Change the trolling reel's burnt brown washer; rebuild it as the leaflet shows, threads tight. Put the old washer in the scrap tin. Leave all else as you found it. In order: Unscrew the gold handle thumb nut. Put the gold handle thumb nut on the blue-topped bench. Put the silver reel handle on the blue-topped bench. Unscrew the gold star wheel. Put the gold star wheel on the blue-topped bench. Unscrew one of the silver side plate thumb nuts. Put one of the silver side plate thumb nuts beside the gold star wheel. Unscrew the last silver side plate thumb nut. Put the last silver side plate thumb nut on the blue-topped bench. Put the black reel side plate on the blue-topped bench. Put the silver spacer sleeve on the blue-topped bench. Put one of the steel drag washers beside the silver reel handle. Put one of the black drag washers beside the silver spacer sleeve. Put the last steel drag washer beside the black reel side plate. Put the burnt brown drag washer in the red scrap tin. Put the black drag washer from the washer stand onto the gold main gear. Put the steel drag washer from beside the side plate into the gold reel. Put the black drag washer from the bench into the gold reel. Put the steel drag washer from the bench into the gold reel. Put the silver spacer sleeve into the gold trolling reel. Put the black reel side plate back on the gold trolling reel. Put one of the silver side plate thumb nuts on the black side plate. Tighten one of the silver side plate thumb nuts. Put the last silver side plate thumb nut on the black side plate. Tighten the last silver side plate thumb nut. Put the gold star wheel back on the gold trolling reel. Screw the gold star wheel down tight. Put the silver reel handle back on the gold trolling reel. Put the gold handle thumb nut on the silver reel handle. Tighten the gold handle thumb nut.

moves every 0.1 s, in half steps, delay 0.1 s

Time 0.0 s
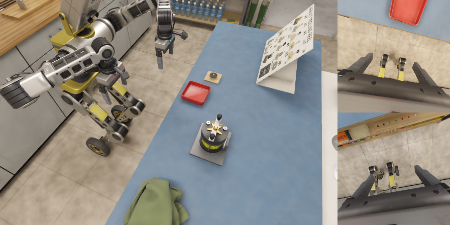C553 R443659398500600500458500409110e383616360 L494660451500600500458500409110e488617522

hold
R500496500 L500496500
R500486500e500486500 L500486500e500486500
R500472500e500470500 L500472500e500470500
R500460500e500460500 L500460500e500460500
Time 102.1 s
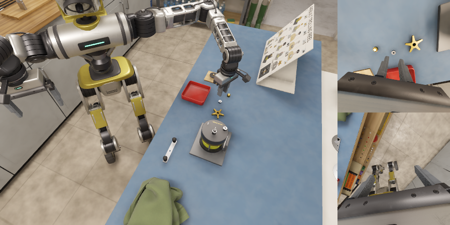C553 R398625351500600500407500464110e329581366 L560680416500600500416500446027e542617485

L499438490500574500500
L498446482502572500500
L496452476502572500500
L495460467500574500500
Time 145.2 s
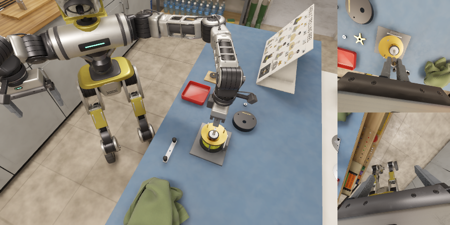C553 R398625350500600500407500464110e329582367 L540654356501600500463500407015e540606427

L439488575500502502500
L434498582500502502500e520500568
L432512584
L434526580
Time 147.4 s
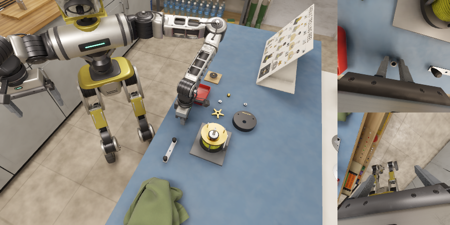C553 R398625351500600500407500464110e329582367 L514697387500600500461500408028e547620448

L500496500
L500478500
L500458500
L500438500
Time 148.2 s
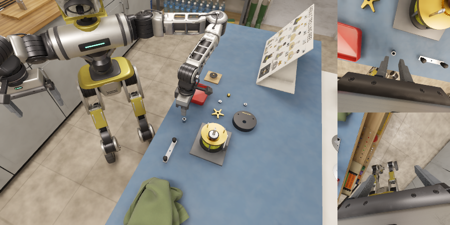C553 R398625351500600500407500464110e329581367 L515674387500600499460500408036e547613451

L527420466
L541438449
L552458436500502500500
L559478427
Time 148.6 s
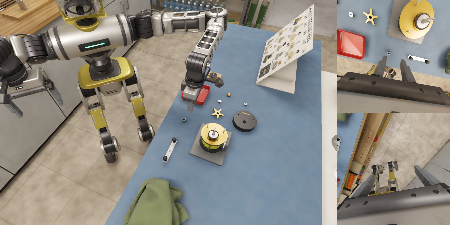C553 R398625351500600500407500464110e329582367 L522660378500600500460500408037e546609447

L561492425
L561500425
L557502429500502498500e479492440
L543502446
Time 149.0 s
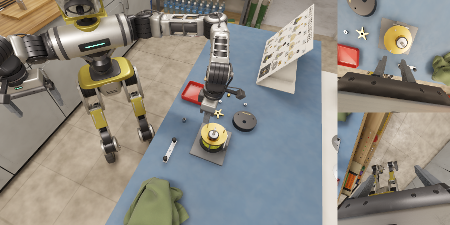C553 R398625351500600500407500464110e329582367 L535658362499600500459500409037e543608435

L529500464
L516502483
L507502495
hold
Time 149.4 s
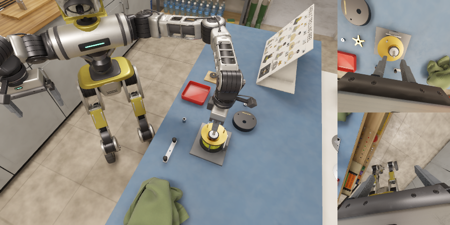C553 R398625351500600500407500464110e329581367 L541658355500600500459500409037e540607427

hold
hold
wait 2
L500518500
L500538500
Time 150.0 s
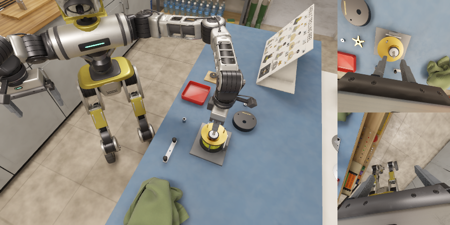C553 R398625351500600500407500464110e329582367 L541659355500600500459500409037e540607427

L500548498
L500548498
L500546500
L500540500
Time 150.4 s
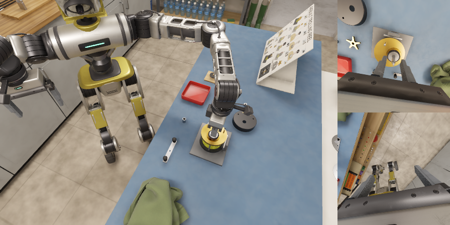C553 R398625351500600500407500464110e329582367 L541669355500600500459500409037e541611427

L500528500
L500518500
hold
hold
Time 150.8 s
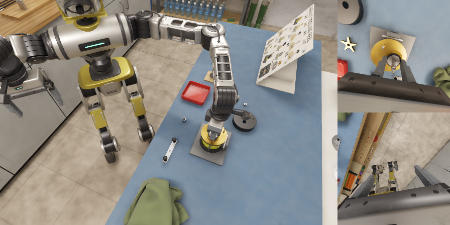C553 R398625351500600500407500464110e329582367 L541675355500600500459500409037e541614427

L500500500500500500492
hold
hold
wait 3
L500486500
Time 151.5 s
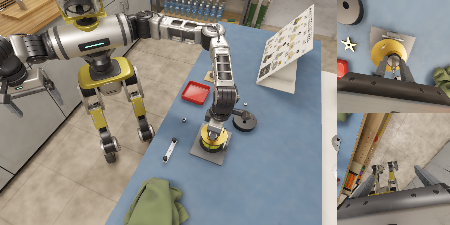C553 R398625351500600500407500464110e329582367 L541675355500600500459500409033e541614427

L500468500
L500460500e498478500
L500460500
L500460500
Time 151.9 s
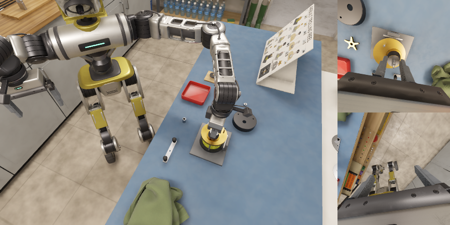C553 R398625351500600500407500464110e329582367 L541668355500600500459500409033e541610427

L500460500
L498460500
L492460503
L466468519
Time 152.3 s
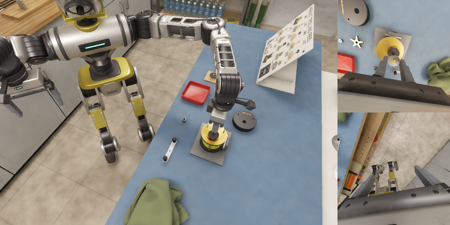C553 R398625351500600500407500464110e329582367 L541660355500600500459500409033e540608427

L438476537
L419488547
L411498550e511490533
L409512552
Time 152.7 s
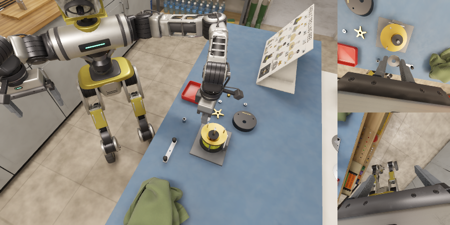C553 R398625351500600500407500464110e329582367 L529655362501600500459500409033e542606433

L411526550
L424552541
L441576533
L464594521
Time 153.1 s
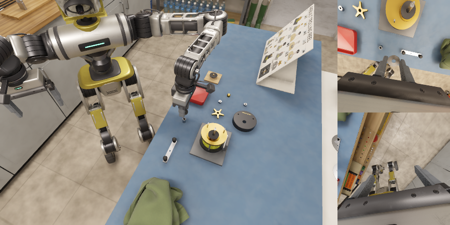C553 R398625351500600500407500464110e329582367 L510661372501600500459500409033e544607436

L483602511
L494606503e499534490
L498602500
L500584498
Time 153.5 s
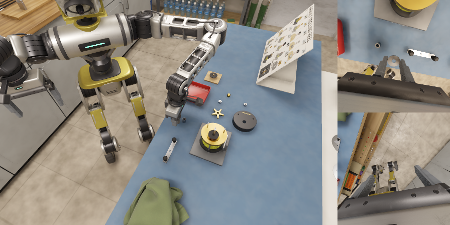C553 R398625351500600500407500464110e329582367 L505683375500600501459501409033e544615434

L500562500
L500540502
L500522500
L500508500
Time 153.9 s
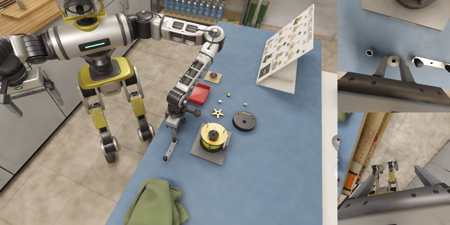C553 R398625351500600500407500464110e329582367 L505698375500600500459500409033e543621432

L500502500
hold
hold
L500502500500500500510
L500502500500500500508
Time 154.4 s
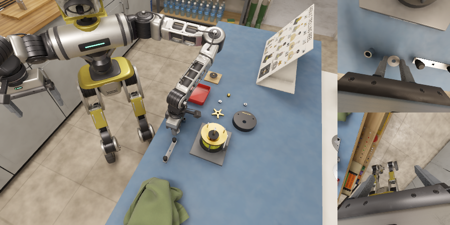C553 R398625351500600500407500464110e329582367 L505699375500600500459500409033e543621432

hold
hold
L500488500
L500468500
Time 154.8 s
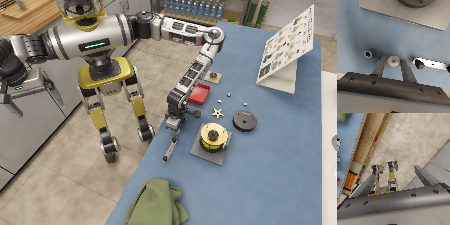C553 R398625351500600500407500464110e329582367 L505699375500600500459500409041e543621432

L500440500
Re500500500 L500418500e505464512
L502408498e503458510
L504406496
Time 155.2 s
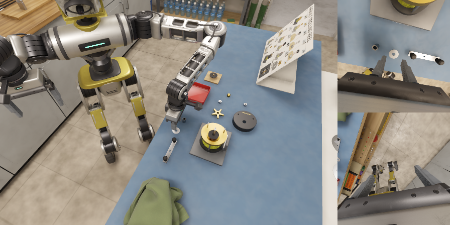C553 R398625351500600500407500464110e329582367 L505684375500600500459500409041e544616434

L515408491500500500510
L530414485
L549430474
L566450464
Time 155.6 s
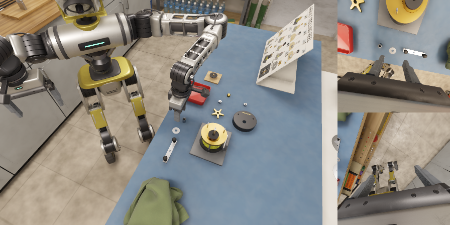C553 R398625351500600500407500464110e329581366 L510664373500600499459500409051e544609436

L576470457
L581486453
L583496453e490492477
L581500453
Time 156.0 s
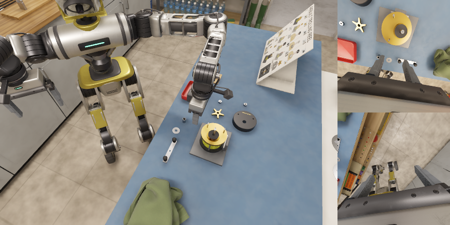C553 R398625351500600500407500464110e329581366 L527658363500600500459500409051e543607434

L570500460
L551502472
L530502483
hold
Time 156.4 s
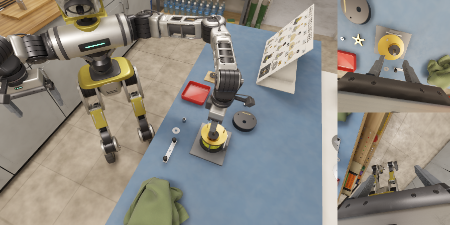C553 R398625351500600500407500464110e329582367 L540658356500600500459500409051e541607428

hold
hold
hold
hold
L500520500
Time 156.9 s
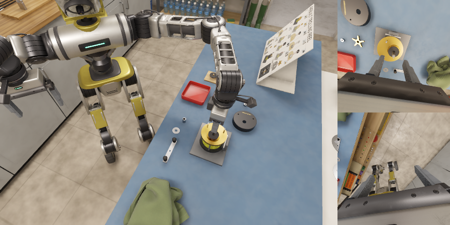C553 R398625351500600500407500464110e329582367 L541658355500600500459500409051e540607427

L500538500
L502550500
L500552500
L500548500
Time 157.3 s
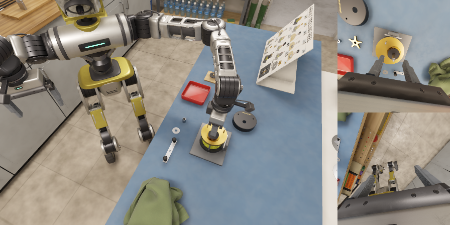C553 R398625351500600500407500464110e329582367 L541665355500600500459500409051e541610427

L500540500
L500528500
L500518500
L500508500
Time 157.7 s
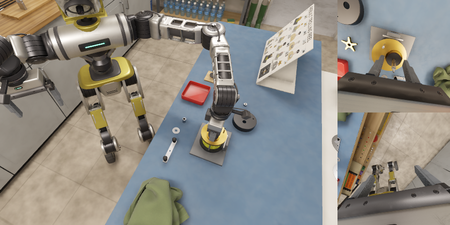C553 R398625351500600500407500464110e329582367 L541674355500600500459500409051e541614427

hold
hold
L500500500500500500486
hold
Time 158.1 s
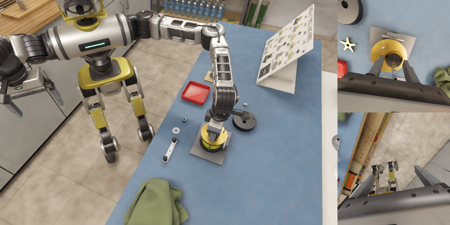C553 R398625351500600500407500464110e329582367 L541675355500600500459500409051e541614427

hold
hold
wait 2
L500484500
L500470500
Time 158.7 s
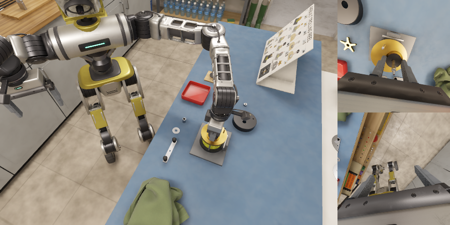C553 R398625351500600500407500464110e329582367 L541675355500600500459500409041e541614427

L500462500e498478498
L500462500
L498462500
L500464500
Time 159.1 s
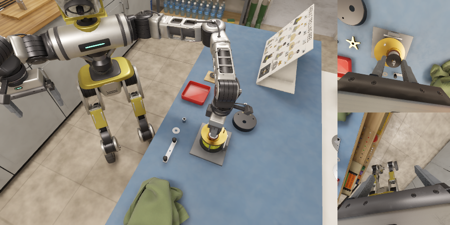C553 R398625351500600500407500464110e329582367 L541666355500600500459500409041e541610427

L500462500
L498462504
L494464522
L488468543
